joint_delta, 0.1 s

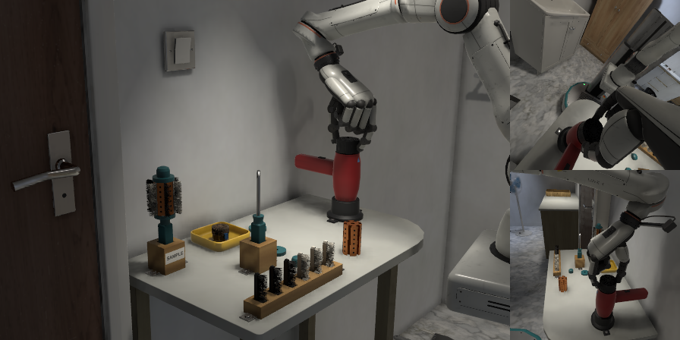R joints 14 27 77 -54 134 123, 544 -160 206, 13 -3 -99, -99 11 -13, 31, tips 23 30 176, 23 102 178, 9 64 89, -15 61 79, -31 60 72. Torso joints 402. Camera -80 1274 546, 52 -82 -26, -85 -53 0

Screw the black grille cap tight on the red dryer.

R544516477606507702485t505537490i503463489m500499500r500500499l501500500
